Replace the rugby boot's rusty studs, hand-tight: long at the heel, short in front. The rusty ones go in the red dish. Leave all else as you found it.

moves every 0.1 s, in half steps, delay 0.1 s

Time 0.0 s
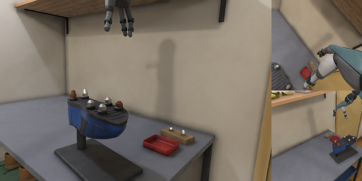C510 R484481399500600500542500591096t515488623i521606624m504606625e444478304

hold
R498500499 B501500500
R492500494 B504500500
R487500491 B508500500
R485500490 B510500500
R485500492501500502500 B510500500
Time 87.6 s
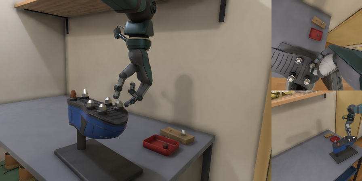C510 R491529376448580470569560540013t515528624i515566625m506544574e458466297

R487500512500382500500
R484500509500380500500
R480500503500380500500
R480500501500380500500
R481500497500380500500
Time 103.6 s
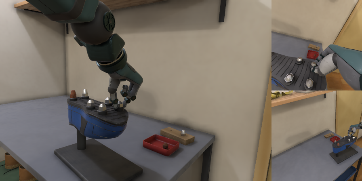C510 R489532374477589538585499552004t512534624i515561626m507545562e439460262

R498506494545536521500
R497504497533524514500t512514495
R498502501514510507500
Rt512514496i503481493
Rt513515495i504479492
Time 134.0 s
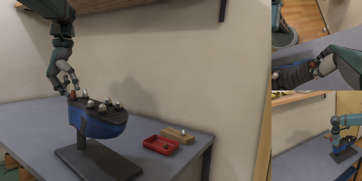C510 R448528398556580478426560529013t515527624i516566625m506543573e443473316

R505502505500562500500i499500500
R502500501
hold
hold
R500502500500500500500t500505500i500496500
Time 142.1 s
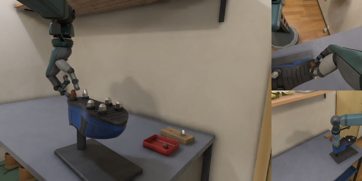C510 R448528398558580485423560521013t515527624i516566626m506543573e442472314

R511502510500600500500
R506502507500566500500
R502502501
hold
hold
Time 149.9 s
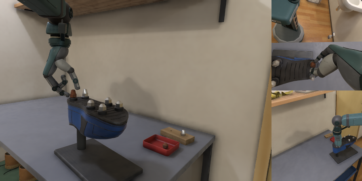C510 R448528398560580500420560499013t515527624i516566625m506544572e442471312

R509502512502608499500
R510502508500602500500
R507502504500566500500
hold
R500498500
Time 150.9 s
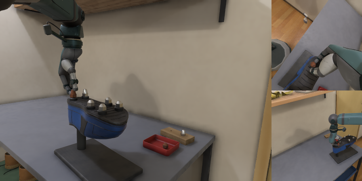C510 R449529399539580454448560561009t515530624i515564625m506544574e444475318

Rt501504499i501496499
R501502498500494500500t501506498i501495498m500499499
R498502494500456500500t501509498i501493498m500499498
R493500489500416500500i501492498
R492500486500396500500t500510497i501491498m500500498
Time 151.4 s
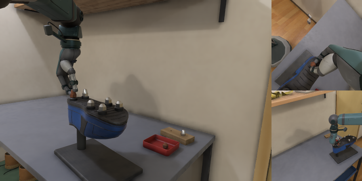C510 R449529399547580463437560550007t516532624i515563625m506543572e444475318

R496500485500392500500t500511497i501490498m500500498
R498500486500394500500i502489497
R502502485498396501500t501512497m500500498
R505502486498396501500t501513496i502488496
R507502486500398500500t502514496i502487496m500500498
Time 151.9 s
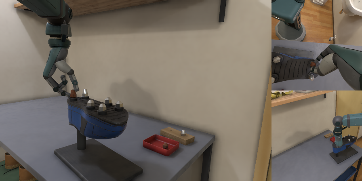C510 R448529397558580517424560477006t515532624i515562625m506544570e442470310

R509500487500400500500t502515495m500500498
R512500491500400500500t502517494i502486495
R512500493500402500500t502518494i502485495m500500498
R513502494500410500500t502518494
R510502497498444501500t502519493i503483494m500501498
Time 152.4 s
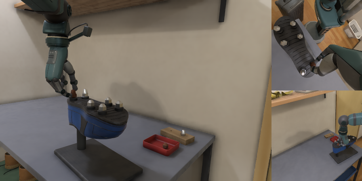C510 R449529396523579556470561426006t515532624i515561625m507544567e443466301

R504500499498478501500t502520493
Rt503522492i503482493
R502502499t503523492i503481493m500500499
Rt502518494i502485495
R502498499t501506499i501495499
R502496499500508500500t500499500i500501500m500500501
R496496501502538499500t500497500i500503500
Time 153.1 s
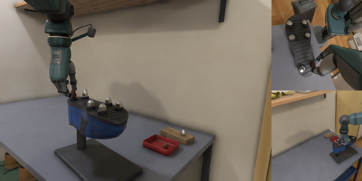C510 R449529396512580559483560422007t515531624i515561625m507545565e443465300

R490498503502572499500i500503500
R487498506500592500500
R490500509500596500500t501498500i500501500m500500502
R493500512500598500500i500501500
R493500512500600500500m500500502
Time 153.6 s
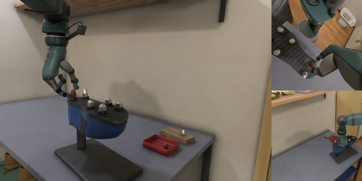C510 R448528396544580541442560445012t515528624i515565625m507545566e442467304

R495500514500600500500m500500502
R498500515500600500500m500500502
R502500514500604500500m500500502
R506502513502604499500i500501500m500500502
R509502512502606499500m500500502
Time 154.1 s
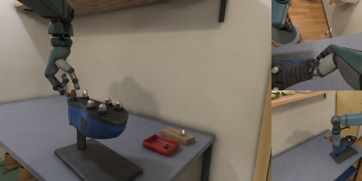C510 R448528398559580490421560512013t515527624i515566625m507544570e442472314

R511502510500600500500m499500502
R506500507500564500500m499500502
R502500501500524500500m500500502
R499498498502504499500
Rm500500502
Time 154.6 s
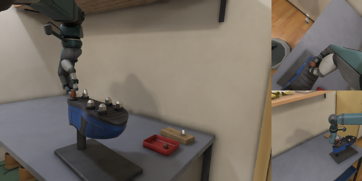C510 R449528399541580456446560559013t515527624i516567625m506544573e444475318

hold
Rt500505500i500496500
R500502500
R499504498t500505500i500495500
Rt500506498i500494498
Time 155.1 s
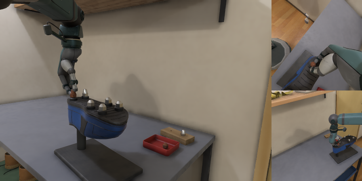C510 R449529399541580456446560559009t515531625i516564626m506544574e444475318

R499502498500492500500t501507498i501493498m500500498
R497502495498456501500t501510497i501491497m500500497
R493500489498418501500t501511497i501491498m500500497
R494500487500400500500t501512497i502490498m500499497
R496500485500396500500t501513496i502489497
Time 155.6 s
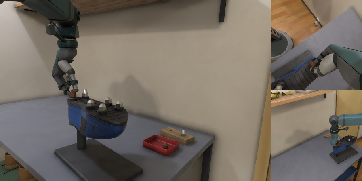C510 R449529398555580475428560534007t515532624i515562625m506544571e443474317

R498500486500396500500
R502502485500396500500t501514496i502488496m500500499
R504500484500398500500t501515496i502487496m500500498
R507500486498400501500t501516495i502486495
R510502489498402501500t502517494i502486495m500500498
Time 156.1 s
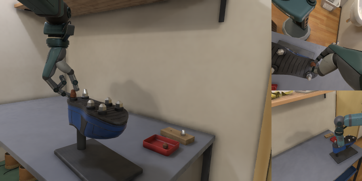C510 R448529397550580534433560456006t515532624i515562625m506543569e442468306

R510502491500404500500t502518494i502485495
R512500493500404500500t503519494i503484495m500501498
R513500494500412500500t502520493i503483494
R508502498500444500500t502521492i503482493m500500498
R504502499500478500500t502522492i503481493m500500498
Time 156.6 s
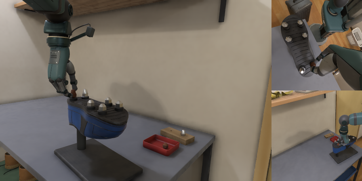C510 R449529396515580559480561423006t515532624i516561625m506544566e443465300

Rt502523492
Rt503524491i504480492m500501498
Rt502519494i503485495
R502498499t501506498i501495498m500500501
R502496499500508500500t500499500i499501500
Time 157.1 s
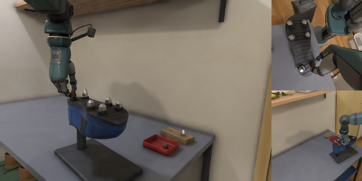C510 R449529396512580559484560422007t515531624i517561625m506545564e443465299

R496496501500538500500t500497500i499503500
R490496503500572500500t500497500i499503500
R487498506500590500500
R490500509500594500500t500498500m500499503
R493500512500596500500i500501500m500498504
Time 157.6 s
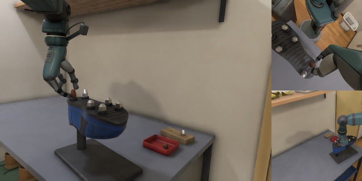C510 R448528396540580545447560440012t515528624i515564625m506545565e442466303

R493502512500598500500i500501500m500500503
R495500514500598500500m500500502
R497500513502600499500m500500502
R502500514502602499500m500500502
R506500513500604500500m500500502
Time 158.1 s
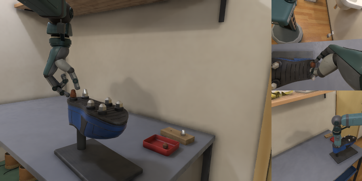C510 R448528398560580498420560503013t515527624i515566625m507543570e442471312

R507502512500604500500m500500502
R509502510500598500500m500500502
R505500505500564500500m500500502
Rm500500502
R500500500502504499500
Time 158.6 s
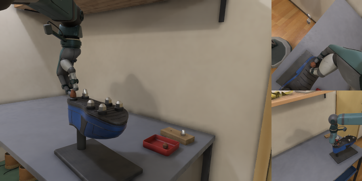C510 R449528399542580457444561556013t515527624i515566625m507543573e444475319

hold
hold
R502502499t501505500i500496500
hold
Rt500505500i500496500
R499500498500492500500t501506498i501494498
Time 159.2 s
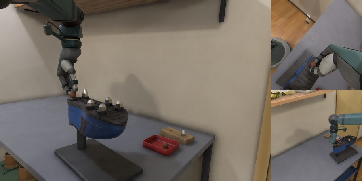C510 R449529399542580457444560557009t515530624i515564625m507543574e444475318

R497502495500458500500m500501499
R493502489500420500500t500509498i501491498m500501498
R493500488500400500500t500510498i501491498m500500497
R496500486498396501500t500511497i501490497
R500500485498398501500t501512497i502489497
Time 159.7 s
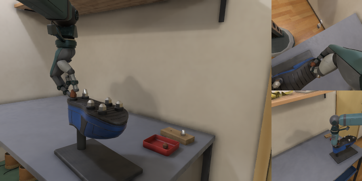C510 R448529398557580482424560525007t515531624i515562625m507544572e443473315

R502500485500398500500t501513496i502488496m500500498
R505500486500400500500t501514496i502487496
R507500488500402500500i502486496m500500498
R510500489498404501500t501515495i502485495
R510500491500404500500t501516495m500500498
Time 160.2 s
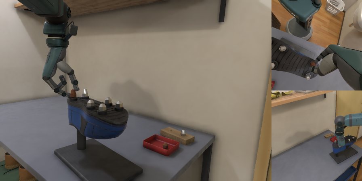C510 R448529397550580534434560456006t515532624i515562625m507544569e442468306

R512500493500406500500t502518494i503483494
R513500494500412500500
R508502498500444500500t502519493i503482493m500501498
R504502499500478500500t502520493i503481493
Rt503522492i504480492m500501498
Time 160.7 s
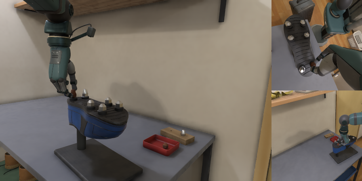C510 R449529396513580559482560422006t515532624i515561625m507544567e443465300

hold
R502500499t502518494i503484495
R502498501t501506498i500495498
R502496501500508500500t500499500i499501500m500500501
R496496501500538500500t500497500i499503500
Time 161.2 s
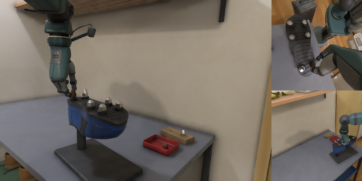C510 R449528396512580559484560422007t515532624i517561625m507545565e443465300

R490496503500572500500t500497500
R487498506500590500500
R490502509500594500500
R492500510500596500500
R493500512500596500500
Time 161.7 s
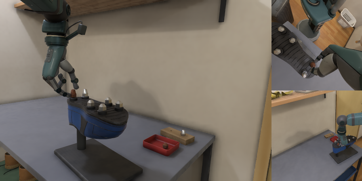C510 R448528396543580542443560444012t514528624i516565625m507545566e442467304

R495500514500598500500
R497500513502600499500t501499500m500500502
R502500514502602499500i500501500
R506500513500602500500m499498505
R507502512500604500500m499499505
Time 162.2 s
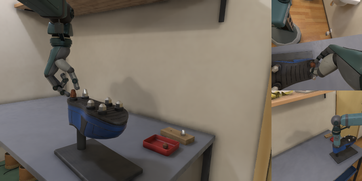C510 R448528398560580493421560510012t515528624i516565625m507545567e442472314

R509502510500598500500m500499504
R505502505502562499500m500500502
R502502501500524500500m500500502
Ri499500500
hold
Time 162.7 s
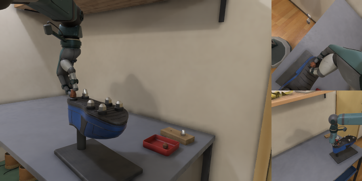C510 R449528399543580458443560556012t515528624i516566625m506543573e444475318

Rt500505500i500496500m500500501
R501500498
R501502498i501495500
R501502498502500499500t501505498i501494498
R501502498502492499500m500500499
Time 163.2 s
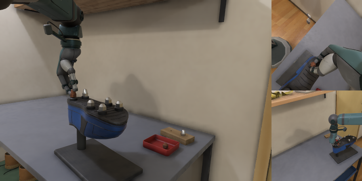C510 R449528399543580458443560556008t515531624i515564626m506543574e444475318

R498502494500458500500t501507498i501493498m500500498
R495500489500420500500t500507499m500500497
R494500487500400500500i501492499
R496500485500396500500t500508498i501491498
R500502485498398501500t500508498i501490497m500500499
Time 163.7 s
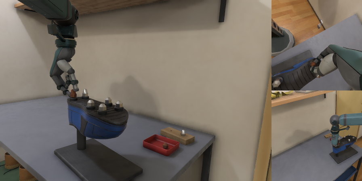C510 R449528398557580483424560524007t516532624i515563625m506543571e443472315

R502502485498400501500t500510497i501490497
R505500486500402500500i502489497m500500499
R507500488500402500500t501512497i502488497m500500498
R510502489500404500500i502488496
R512502491500406500500
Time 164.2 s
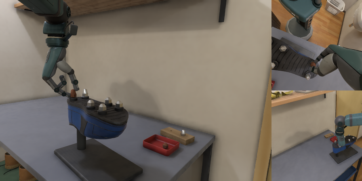C510 R448528397550580535434561455006t515532624i515562625m507543570e442468306

R512500493500406500500t501513496i502488496m500500499
R513500494498414501500t501515495i502487496m500500498
R510502497498444501500
Rt502516495i502486495m500501498
Rt503518494i503485495
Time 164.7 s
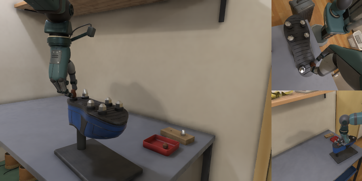C510 R449529396513580559482560422006t515531624i515561625m507544567e443465300

Rt503519494i503484495m500500498
Rt502515496i502488496m500500499
R502498501t500505499i500496499
R501496502500508500500t500499500i500501500m500500501
R494496502500544500500t500497500i500503500
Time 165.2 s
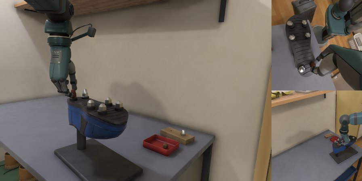C510 R449528396512580559484560422007t515531625i516561625m507544566e443465300

R490498503502582499500t500496500i500502500
R488500507502602499500
R489500511500608500500
R492500515500610500500
R493500514500612500500i500500499
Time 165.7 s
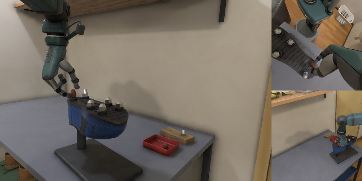C510 R448528396547580538438560450013t514527624i515565626m507544566e442467305

R498500515500614500500
R502500516500616500500
R506502515500618500500m500500502
R507502512502612499500i500501501
R506502507502572499500m500500502
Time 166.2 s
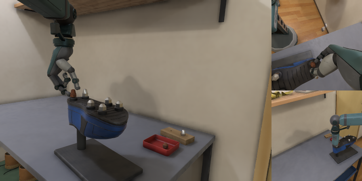C510 R448528398557580479425560527013t514527624i516565625m507544567e443473316

R502500501502528499500m500500502
Rm500499503
R500500500500500500500t501500500m500499503
Rm499499503
Rm499500502
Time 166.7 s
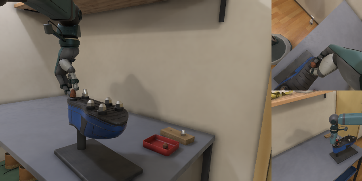C510 R449528399547580463438560550013t515527624i516566626m507543571e444474317

Rt500506500i500494500m500501502
R502502499m500501502
Rt500505500i500497500
R501502498t501506498i501492497m500500499
R501502498500492500500m500500498
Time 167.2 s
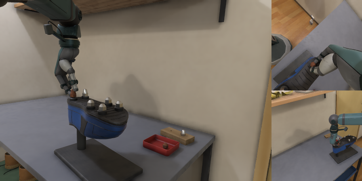C510 R449528399547580463438560550008t515531625i515563626m506544574e444474318

R498502494500454500500t500508498i501490498m500500497
R497500488500414500500t500509498i501490498m500500497
R496500485500392500500t500510498i502489498m500500497
R500500484498388501500i502488496
R504500482498388501500t500510497m500500498
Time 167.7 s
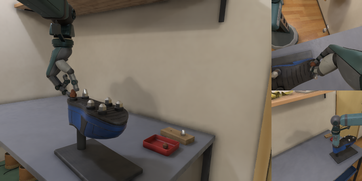C510 R448528398560580497420560506007t516531625i515562626m506544570e442472314

R506502484500390500500m500500498
R508502485500392500500t500510497m500500498
R510500489500402500500t501511497i502488497m500500497
R507500494498436501500t501513496i502487496
Rt501514496i502486496m500500498
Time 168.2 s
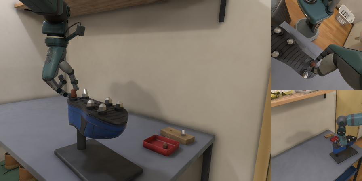C510 R449528397540580546447561440007t515531624i515562626m506544567e442467304

Rm500500498
R502502499500500500500m500501498
Rt501510497i502490497
R502500501t500503499i500497499m500500501
Rt500499500i500501500
Rt500497500i500503500
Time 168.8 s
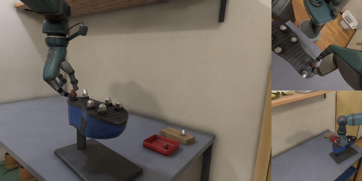C510 R449528397538580547450560437008t515531624i515562626m507545565e442467303

R502500499502506499500t500495500i500504500
R498500501511538501500t500495500i500505499m500500502
R494502502519574503500t501497500i500505499
R490502503525594508500i500502500m500498505
R493502506524598512500i500499500
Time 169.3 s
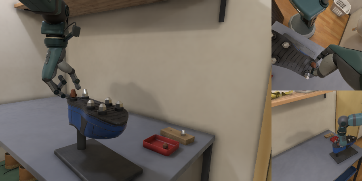C510 R449529396551577538432563464016t515526624i515569625m507544567e442466302

R496500507525598516500m500500502
R500500508525600522500t500501500i500499500m500500502
R502500508526600526500m500500502
R504500507525600531500
R503498505526598535500m500500502
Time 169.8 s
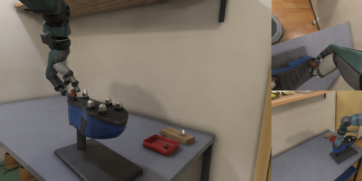C510 R449529397554584501429545554014t516526624i515568625m507543572e443464296

R505498503524598537500
R509498502525598541500m500501502
R511500501526596545500
R512500499529594548500
R513500494530590552500
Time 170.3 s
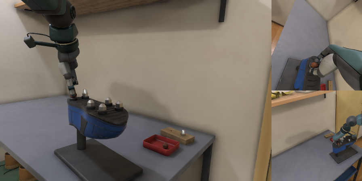C510 R449530398517598491482512598015t516526624i515568625m507543574e444462289

R511502493529588554500
R511504493530584558500
R511506493531580562500
R510506491531572560500
R506504492519544539500
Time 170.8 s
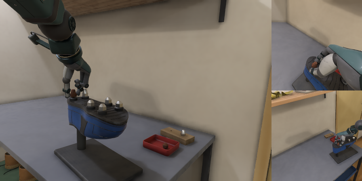C510 R450530397469592523555497584015t516526624i515568625m507543574e444460276

R503502497508518514500
hold
R502502499500500500500
Rt500505500i500495500
R500502500
Rt499505500i500495500
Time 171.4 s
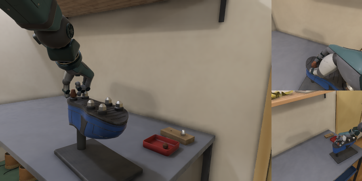C510 R450531397462586534566500575013t516527624i515567626m507543574e443460272

R500502500t499504500i500495500
Rt500504500i501495500
Rt500502499i500497499
R499500502497496497500t501506498i501494498m500500498
R497498505487478481500t501510496i502490496m500500497
